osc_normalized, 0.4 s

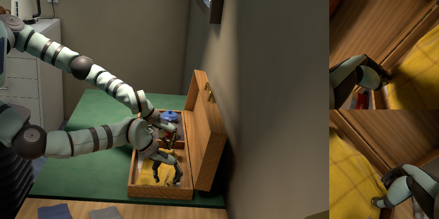R 689 -172 822, 7 -1 -100, 100 1 7, 41, tips 13 13 104, 18 66 105, 4 66 105. L 699 27 830, 14 0 -99, -99 0 -14, 0, tips 10 -39 102, 19 -41 105, 2 -43 105. Base. Camera 630 -1145 1483, 3 92 -40, 100 0 8

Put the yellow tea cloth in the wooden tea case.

[-0.001, 0.003, -0.046, 0.001, -0.070, -0.001, -0.01, 0.000, 0.000, 0.000, 0.000, 0.000, 0.000, 0.000, 0.000, 0.000, 0.000, 0.000, 0.000, 0.000, 0.000, 0.000, 1.00, 0.000, 0.000, 0.000, 0.000, 0.000, 0.000, 0.000, 0.000, 0.000, 0.000, 0.000, 0.000]
